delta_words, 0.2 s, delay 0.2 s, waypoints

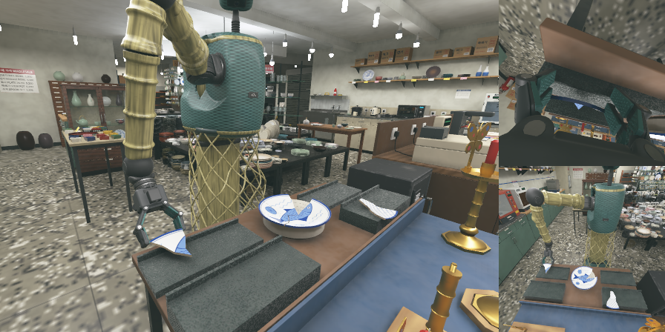R -236 381 586, 45 75 -48, 73 0 69, 92. Base. Camera 1213, 1 28 96, 100 -2 0

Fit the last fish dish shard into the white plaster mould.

R right 50 up 30 away 30 tipaway 0 close 11 B500500500
